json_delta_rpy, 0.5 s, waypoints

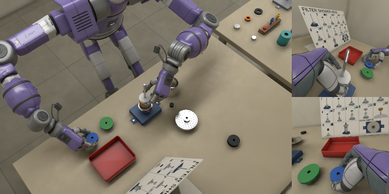R 472 -375 13, 0 64 -76, 100 0 0, 29, tips 17 16 124, 15 75 125, 6 44 66, -10 42 59. L 494 -116 120, -32 -55 -77, -87 50 0, 27, tips 15 -18 124, 15 -75 125, 6 -44 74, -10 -41 65. Base. Camera 1044 -469 1142, -45 29 -84, 57 82 -2

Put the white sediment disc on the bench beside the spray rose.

{"right": {"position": {"x": -0.6, "y": 0.7, "z": 4.0}, "rotation": {"roll": 0.0, "pitch": 0.1, "yaw": 0.1}, "grip": 0.41, "thumb": {"thumb_x": -2.5, "thumb_y": -5.9, "thumb_z": 0.0}, "index": {"index_x": -0.5, "index_y": 8.3, "index_z": 0.0}, "middle": {"middle_x": 0.0, "middle_y": -0.2, "middle_z": 7.7}, "ring": {"ring_x": 0.1, "ring_y": -1.1, "ring_z": 6.6}}, "left": {"position": {"x": 0.1, "y": 0.0, "z": 8.9}, "grip": 0.12, "thumb": {"thumb_x": -0.1, "thumb_y": -5.6, "thumb_z": -0.8}, "index": {"index_x": -0.2, "index_y": 5.6, "index_z": -0.8}, "middle": {"middle_x": 0.0, "middle_y": 0.0, "middle_z": -5.9}, "ring": {"ring_x": 0.0, "ring_y": 0.0, "ring_z": -4.1}}}
